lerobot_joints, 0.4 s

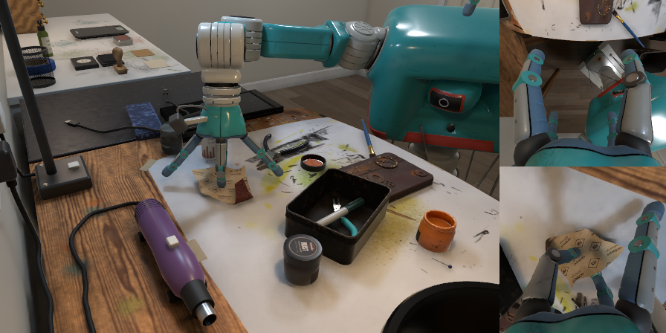R joints 87 78 -59 74 -87 87 0, 608 -462 17, 22 5 -98, -94 -27 -22, 14, tips 0 -14 123, 93 0 111, 0 14 124, -96 0 108. L joints 147 23 -77 52 -52 112 -20, 417 -39 277, 0 0 -100, 0 -100 0, 126, tips 0 73 123, 73 0 123, 0 -73 123, -73 0 123. Torso joints 167. Camera 1125 -276 369, -83 -22 -52, -26 96 1
{"right_j1.pos": 87.3, "right_j2.pos": 78.2, "right_j3.pos": -59.1, "right_j4.pos": 73.5, "right_j5.pos": -86.6, "right_j6.pos": 87.1, "right_j7.pos": 0.0, "right_grip.pos": 11, "right_thumb_x.pos": 0.0, "right_thumb_y.pos": -13.6, "right_thumb_z.pos": 123.3, "right_index_x.pos": 93.2, "right_index_y.pos": 0.0, "right_index_z.pos": 111.2, "right_middle_x.pos": 0.0, "right_middle_y.pos": 13.7, "right_middle_z.pos": 123.6, "right_ring_x.pos": -96.3, "right_ring_y.pos": 0.0, "right_ring_z.pos": 108.4, "left_j1.pos": 147.4, "left_j2.pos": 23.2, "left_j3.pos": -76.7, "left_j4.pos": 51.9, "left_j5.pos": -51.9, "left_j6.pos": 112.5, "left_j7.pos": -20.2, "left_grip.pos": 100, "left_thumb_x.pos": 0.0, "left_thumb_y.pos": 72.7, "left_thumb_z.pos": 123.1, "left_index_x.pos": 72.8, "left_index_y.pos": 0.0, "left_index_z.pos": 123.1, "left_middle_x.pos": 0.0, "left_middle_y.pos": -72.8, "left_middle_z.pos": 123.1, "left_ring_x.pos": -72.8, "left_ring_y.pos": 0.0, "left_ring_z.pos": 123.1, "t1.pos": 167.1}

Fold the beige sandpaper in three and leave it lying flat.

{"right_j1.pos": 88.1, "right_j2.pos": 76.5, "right_j3.pos": -59.1, "right_j4.pos": 69.9, "right_j5.pos": -85.4, "right_j6.pos": 89.9, "right_j7.pos": -9.6, "right_grip.pos": 5, "right_thumb_x.pos": 0.0, "right_thumb_y.pos": -11.1, "right_thumb_z.pos": 121.8, "right_index_x.pos": 96.1, "right_index_y.pos": 0.0, "right_index_z.pos": 108.5, "right_middle_x.pos": 0.0, "right_middle_y.pos": 9.7, "right_middle_z.pos": 121.6, "right_ring_x.pos": -94.8, "right_ring_y.pos": 0.0, "right_ring_z.pos": 109.4, "left_j1.pos": 147.4, "left_j2.pos": 23.2, "left_j3.pos": -76.7, "left_j4.pos": 51.9, "left_j5.pos": -51.9, "left_j6.pos": 112.4, "left_j7.pos": -20.1, "left_grip.pos": 100, "left_thumb_x.pos": 0.0, "left_thumb_y.pos": 72.7, "left_thumb_z.pos": 123.1, "left_index_x.pos": 72.8, "left_index_y.pos": 0.0, "left_index_z.pos": 123.1, "left_middle_x.pos": 0.0, "left_middle_y.pos": -72.8, "left_middle_z.pos": 123.1, "left_ring_x.pos": -72.8, "left_ring_y.pos": 0.0, "left_ring_z.pos": 123.1, "t1.pos": 167.1}
